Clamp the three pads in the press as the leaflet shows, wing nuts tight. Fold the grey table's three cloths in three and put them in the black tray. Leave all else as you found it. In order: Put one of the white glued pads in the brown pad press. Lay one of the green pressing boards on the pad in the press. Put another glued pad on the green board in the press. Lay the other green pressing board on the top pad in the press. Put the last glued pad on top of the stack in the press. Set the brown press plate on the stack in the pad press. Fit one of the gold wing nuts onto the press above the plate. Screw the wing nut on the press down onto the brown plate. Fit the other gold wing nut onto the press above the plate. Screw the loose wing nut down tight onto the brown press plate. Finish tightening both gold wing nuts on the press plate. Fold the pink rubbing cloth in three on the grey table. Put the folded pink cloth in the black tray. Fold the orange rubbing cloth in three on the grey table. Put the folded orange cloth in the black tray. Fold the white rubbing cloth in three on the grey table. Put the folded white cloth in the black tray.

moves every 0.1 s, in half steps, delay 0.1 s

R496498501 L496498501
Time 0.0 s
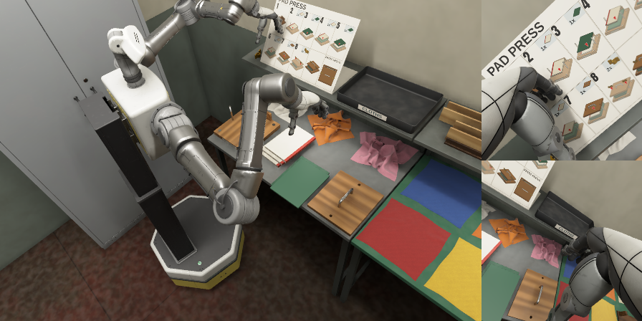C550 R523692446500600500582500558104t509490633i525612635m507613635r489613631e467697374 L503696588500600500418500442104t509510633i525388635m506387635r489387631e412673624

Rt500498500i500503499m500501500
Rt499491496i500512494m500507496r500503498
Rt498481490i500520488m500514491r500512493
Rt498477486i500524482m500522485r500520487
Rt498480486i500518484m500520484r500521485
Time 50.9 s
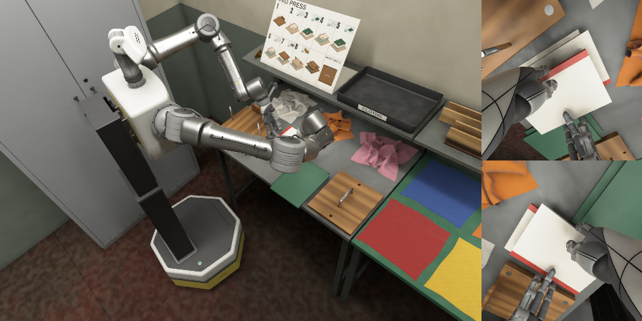C550 R516778521437534570520594473024t530604601i529660598m506628633r481662599e506700421 L512779528567534434530406481022t530395601i529343603m506372633r481339599e433684602

L503490492r500506507e496522510
hold
hold
hold
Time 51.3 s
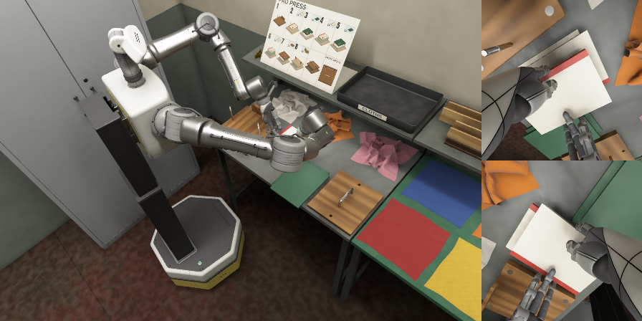C550 R516777521437534570520594473024t530604601i529660598m506628633r481662599e506700421 L512778528567534434530406481022t530395601i529343603m506372633r481339599e432684602

R487478504 L498478489
R484460501 L494460485
R478444496 L491442482
R476438496 L491434482
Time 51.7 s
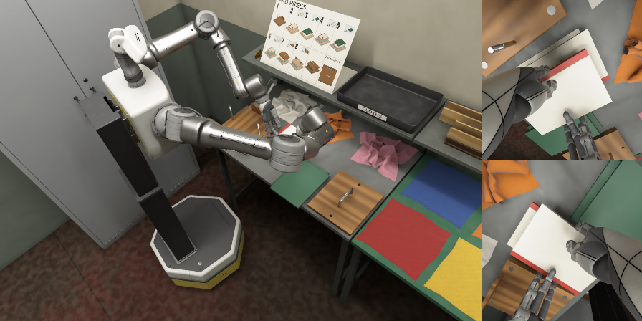C550 R514772520437534570520594473024t530604601i529660598m506628633r481662598e505696418 L511772527567534434529406481022t530395601i529343603m506372633r481339599e432679603

R476428496 L489428480i500501502
R472428499e491470482 L485428483
R459440513e495472491 L470438499
R444456529505498505500 L457454515
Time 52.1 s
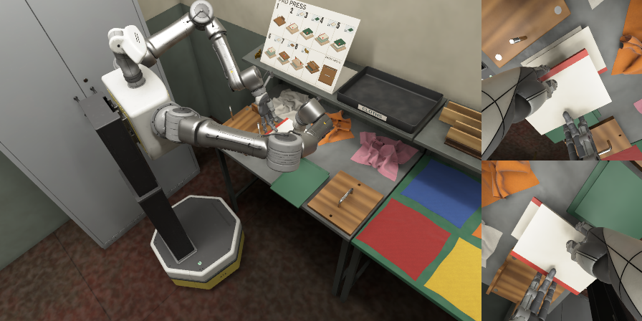C550 R510759518437534570520594473024t530604601i529660598m506628633r481662598e503688414 L506759525567534434530406481022t530395601i529343602m506372633r481339599e428667604

R435474546 L448472532495498495500
R434488554 L445486539
R434496556505498505500 L444494541495498495500
R434496554 L444496541495498495500
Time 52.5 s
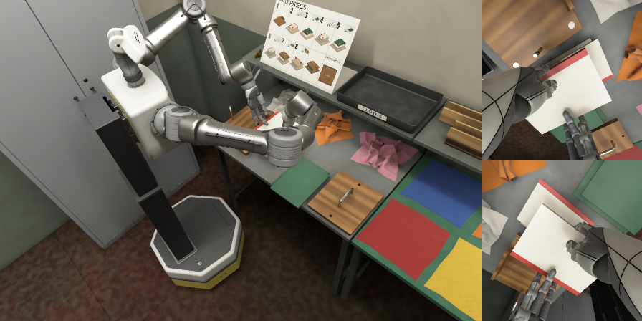C550 R500756526436533570520594473024t530604601i529660598m506628633r481662598e504687416 L496756533568534435530406481022t530395601i529342601m506372633r481339599e422666613

R432494553503498505500 L445496539e444538568
R432494553 L444496541495498495500e440536565
R430496553503498505500 L444496543
R432496555e518512548 L444496543495498495500
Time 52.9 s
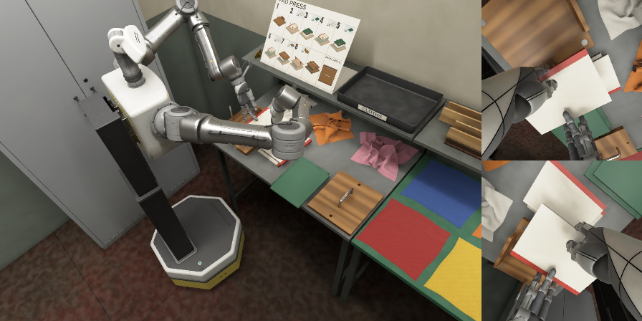C550 R487756537435533568521594473024t530604601i529660598m506628633r481662598e508689426 L483756544568534435530406482022t530395601i529342601m506372633r481338599e408669627

R432496553505498505500e518506552 L442496541
R432496553e517506556 L442494541495498495500
R432496553e514514561 L444494541
R432496555504498503500e516514563 L444496541497498495500
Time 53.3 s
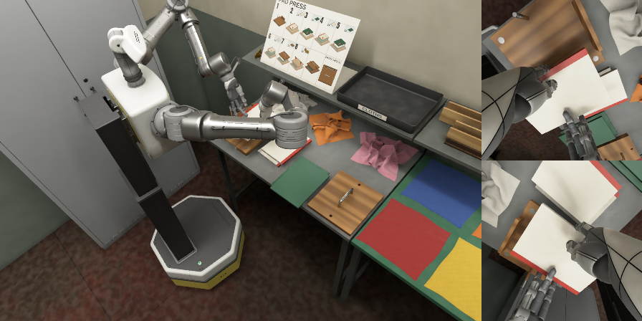C550 R475756546434533568521594474024t530604601i529660598m506628633r481662599e511688437 L471756553569534436530406483022t530395601i529342601m506372633r481338598e394669636

R432496555e513514569 L444496541497496495500
R434496554e511506569 L444496541
R437516548503500505500 L449514536495498495500
R446528542i499494507 L459528530
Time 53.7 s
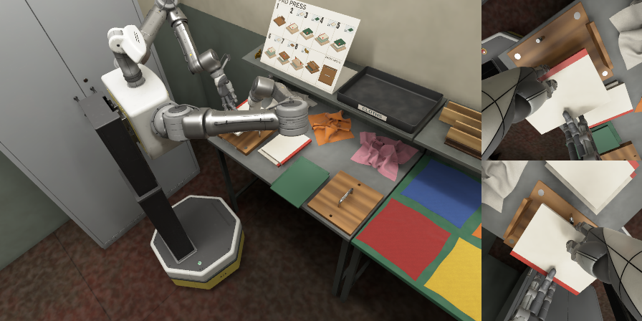C550 R463757556433534567522594474024t530604601i529660598m506628633r481662599e513689451 L459757563570534437530406483022t530395601i529342601m506372633r481338598e380670642

R465548527 L475548516
R482560513i499494508 L491560503
R491564505505500505500 L501562492
R493558503 L504558490
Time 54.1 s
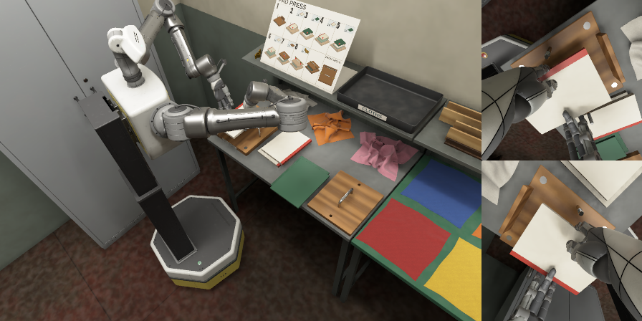C550 R459767559433534566521594474024t530604601i529660598m506628633r481662599e514694457 L455767566570534437530406483022t530395601i529342601m506372633r481338598e377678645

R491550503 L503550492
R489544504 L501542492
R489536504 L503534494
R491528505e497528506 L503528492
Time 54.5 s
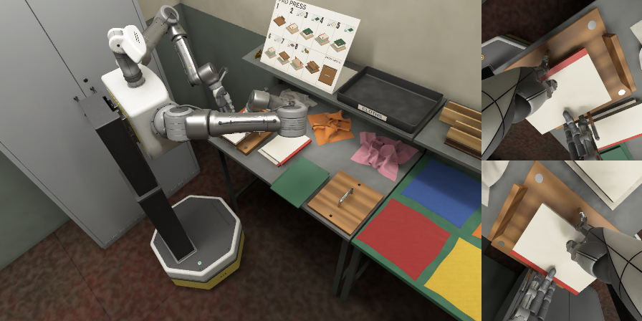C550 R459779559433533566521594474024t530604601i529660598m506628633r481662599e513703458 L455779566570534437530406483022t530395601i529342601m506372633r481338598e378691646

R493516503 L503514492
hold
L503496492
L503496492
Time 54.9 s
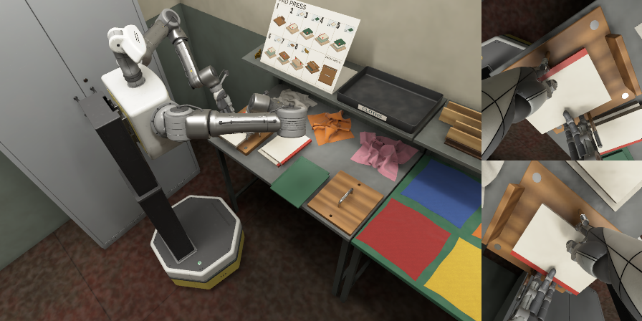C550 R459781559433533566521594474023t530604601i529660598m506628633r481661599e513704459 L455781566570534437530406483022t530395601i529342601m506372633r481338598e378694646

hold
R491502505 L505502493
R493508503 L506508491
R493512503503502505500 L506510491
R493510503 L506508491
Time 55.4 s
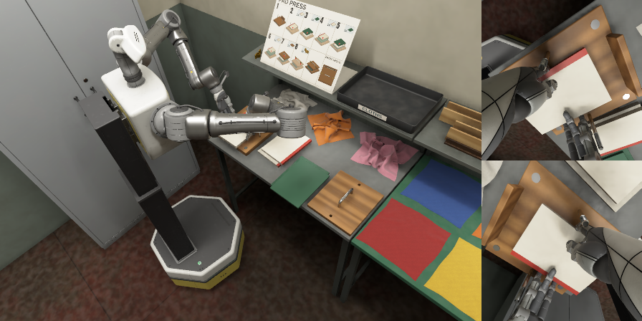C550 R460783559433533566521594474023t530604601i529660598m506628633r481661599e513705459 L456783565570534437530406483022t530395601i529342601m506372633r481338598e378696645

R491508503r500495506 L506508491497500495500
R491506503506502503500 L506506491
R491504503
hold
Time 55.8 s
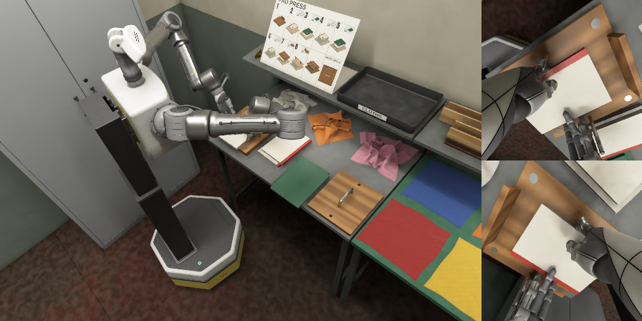C550 R460785558434533567521594474023t530604601i529660598m506628633r481661599e513706459 L456785565570534437530406483022t530395601i529342601m506372633r481338598e379697645

L503498492
Li499503503
R493498503 L503498494
R501498494 L494496501
R507498483 L485496508i500502502
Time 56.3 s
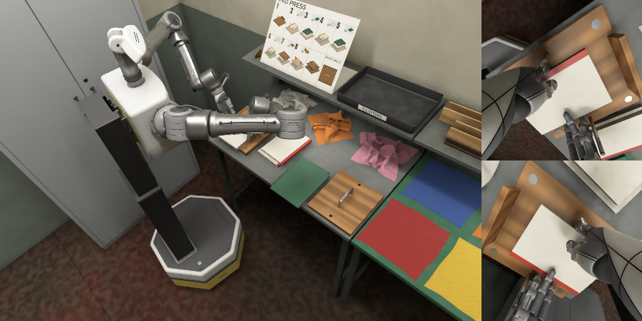C550 R460785558434533567521594474023t530604601i529658600m506628633r481660601e513706458 L455785566570534437530406482021t530395601i528344604m506372633r481340601e378697645

R501496468 L469496503r501505506
R491496458i500498502 L457496493
R475496455 L451498478i501498497r499500500
R463498457 L453500466r499499499
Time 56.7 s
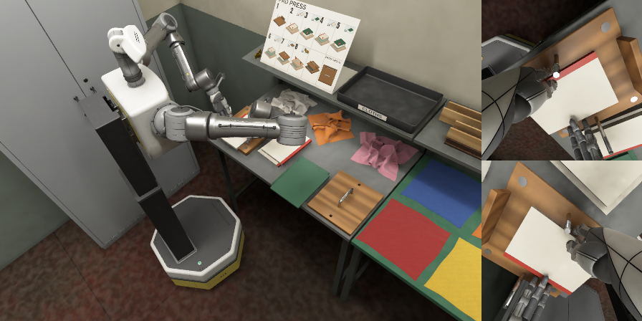C550 R459784551434531568520595476021t530604601i529654605m506628633r481657605e513706450 L448785565570532437529405484019t530395601i528348608m506372633r482345606e370700647

R456500458 L456500458e482538501
R454498458 L457498456e482542499
R454498458 L457498456
R454496458e501486496 L455498456
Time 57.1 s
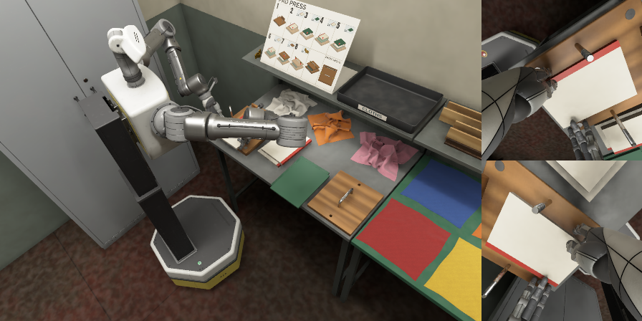C550 R450785542434531568519595476021t530604601i529654605m506628633r481657605e512704447 L439785556571532437528405484019t530395601i529348608m506372633r481344605e367708647

R454498458 L457498456e517512495
R456498460 L458498458e554476493
R457500466 L466498460e579460487
R459498479 L476498460e587466478
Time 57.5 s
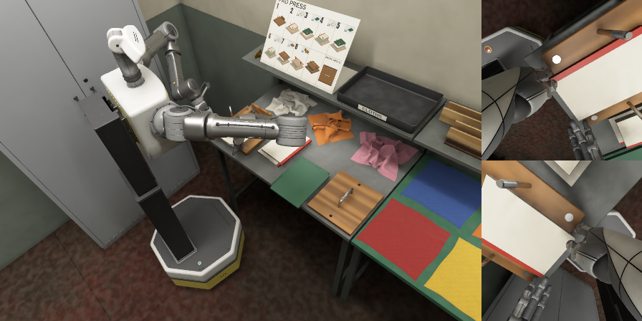C550 R442784534434531568519595476021t530604601i529654605m506628633r481657605e512702446 L431784548571531437528405485019t530395601i529348608m506372633r481344605e375708645

R462498496 L494500464e570482481
R466500510 L509500469e554498481
R473500518 L514500476
R479498517 L513500482
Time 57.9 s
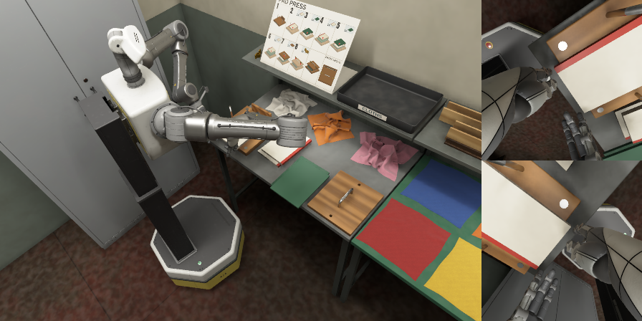C550 R436785535433531568519595476021t530604601i529654605m506628633r481657605e512705449 L431785542571531437528405485019t530395601i529348608m506372633r481344605e385706642

R486498510 L508500489
hold
L498498498
hold
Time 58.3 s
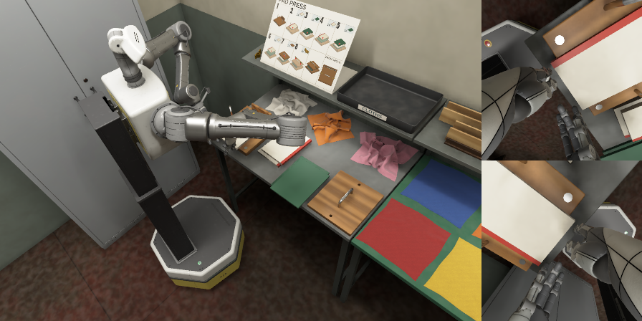C550 R434784536433531568519595476021t530604601i529654605m506628633r481657605e512708452 L433785540571531437528405485019t530395601i529348608m506372633r481344605e389707640

hold
hold
R498500498 L500500500
hold
hold
R498500500
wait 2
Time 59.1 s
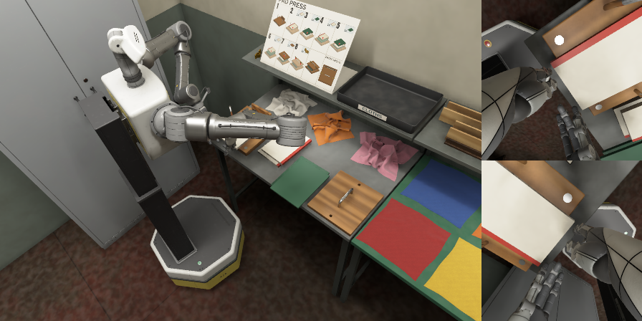C550 R434785536433531568519595476021t530604601i529654605m506628633r481657605e512708452 L433785540571531436528405485019t530395601i529348608m506372633r481344605e389707640

R503498505 L505498505
R510498512 L512498510
R515498517 L516498515
R517500517 L517498517
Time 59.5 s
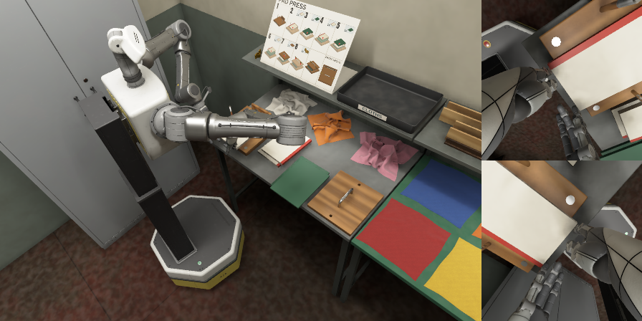C550 R436785538433531568519595476021t530604601i528654605m506628633r481657605e513707453 L435785542571531437528405485019t530395601i528348608m506372633r481344605e389705641

R517500517 L519498519
R517498519e502488514 L519500519
R517498517 L515498517
R514498514 L514498514
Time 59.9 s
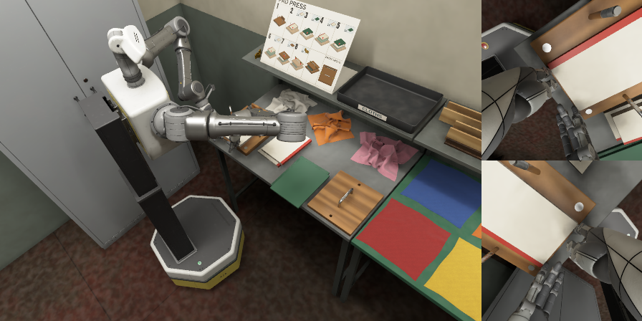C550 R440785542433531568519595476021t530604601i528654605m506628633r481657605e513704455 L439785546571531436528405485019t530395601i528348608m506372633r481344605e388701641

R512498512 L512498512
R510498512 L510500512
R509498510 L509500510
R507500507 L507498507
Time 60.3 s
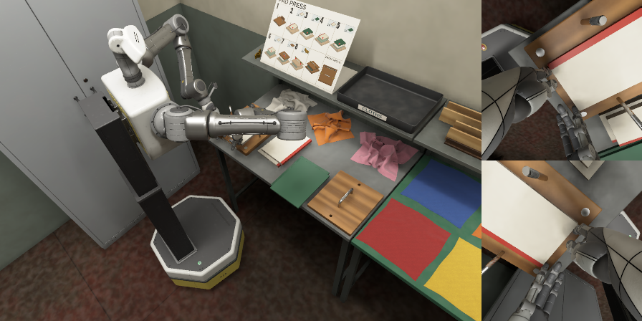C550 R442785545433531568519595476021t530604601i528654605m506628633r481657605e513704456 L442785548571531436528405485019t530395601i528348608m506372633r481344605e388699642

L503498505
hold
R496498499500500500500
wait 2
R497476491 L492480497
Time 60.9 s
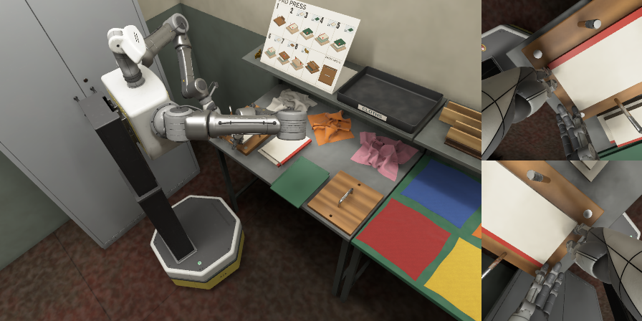C550 R443785545433531568519595476021t530604601i529654605m506628633r481657605e513704456 L443785549571531437528405485019t530395601i528348608m506372633r481344605e387698642

R499456480 L491460492
R519452461 L506454477
R540464446 L527462458
R559480437e484478400 L550476444
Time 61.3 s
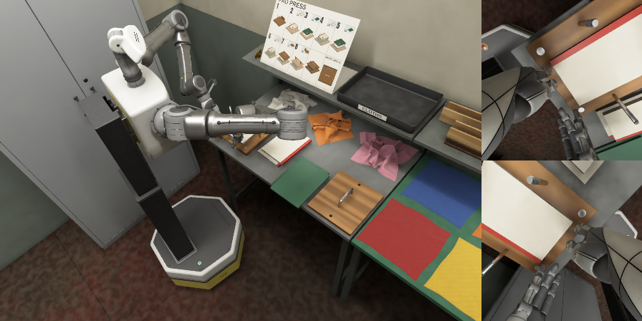C550 R446777540434531568520595475021t530604601i529654605m506628633r481657605e513697445 L443778546571531436528405485019t530395601i529348608m506372633r481344605e393692640

R570494433e477488395 L565490440
R576500432e471492394 L569496439
R574500431 L567498440
R574498433 L565496442
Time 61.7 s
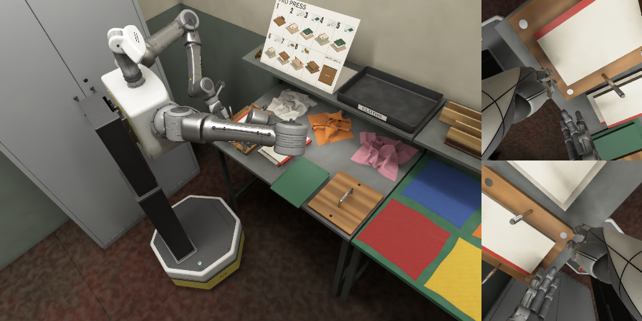C550 R461776527433531568519595475021t530604601i529654605m506628633r481657605e507694423 L457776534570532436528405484019t530395601i529348608m506372633r481344605e410691629

R572498433 L565498442
R574498433 L565498442
R574500433 L567498442
R574500435 L567498442
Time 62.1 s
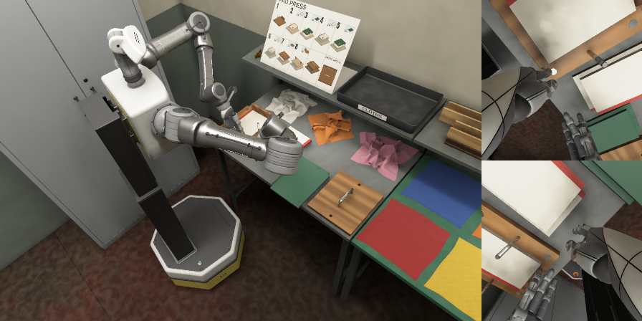C550 R477776512433531568519595475021t530604601i529654605m506628633r481657605e500692408 L471776522570531436528405485019t530395601i529348608m506372633r481344605e423689616

R572498435e476484463 L567498442e549494435
R572498435 L565498442
R572498435 L564498444
R572500433 L565498442
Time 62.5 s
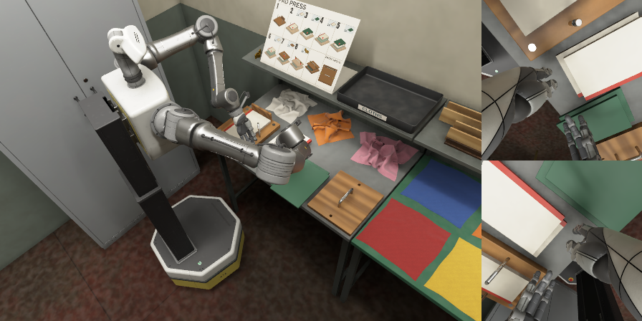C550 R493776499433531568519595476021t530604601i529654605m506628633r481657605e494689400 L485776509570531436528405485019t530395601i529348608m506372633r481344605e433688601

R574498433 L567498442
R574502435 L566502444
R573504437 L566506446
R573508439 L562510448
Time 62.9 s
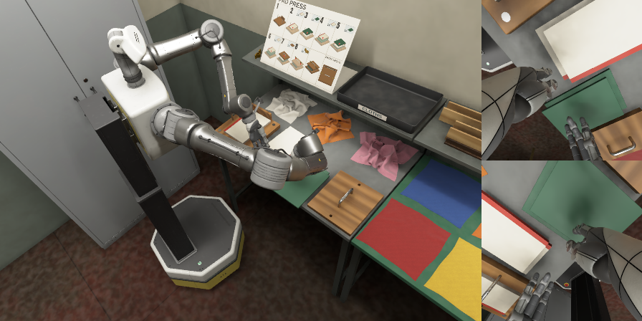C550 R509776485433530568519595476021t530604601i529654605m506628633r481657605e492689397 L500777497570531436528405485019t530395601i529348608m506372633r481344605e441686585

R571514441e507514507 L559514453
R564518448e513518516 L551518460e517520434
R556520455 L546522465e513534445
R545524463e512518512 L535526471e509542457
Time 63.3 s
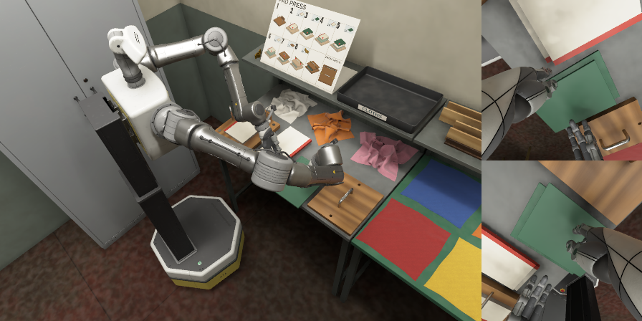C550 R522779474433530568519595476021t530604601i529654605m506628633r481657605e493691399 L511780488570531436528405484019t530395601i529348608m506372633r481344605e444688574

R536528469e513534516 L528528478e504542464
R519534485 L512530490e501546482
R505534495 L503530496e497548495
R498522502 L496522501
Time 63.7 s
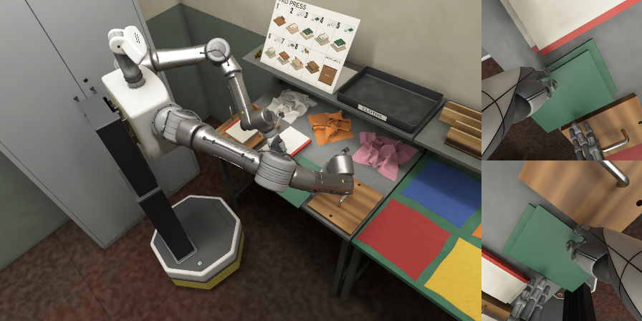C550 R531786468433530568519595476021t530604601i529654605m506628633r481657605e496698402 L518786483570532436528405484019t530395601i529348608m506372633r481344605e445699568

R498506502
hold
hold
L496498501
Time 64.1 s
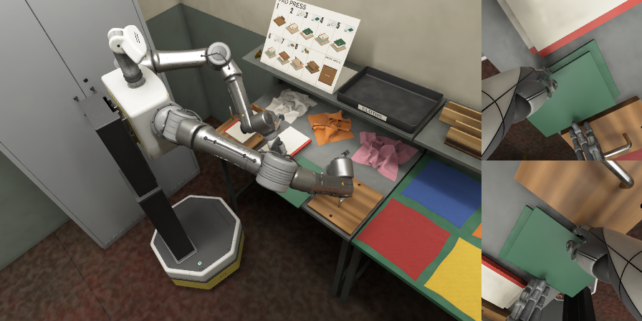C550 R531788468433531568519595476021t530604601i529654605m506628633r481657605e496698402 L518789483570531436528405484019t530395601i529348608m506372633r481344605e445701568

hold
R496496501 L495498503
R495496503 L495496503
hold
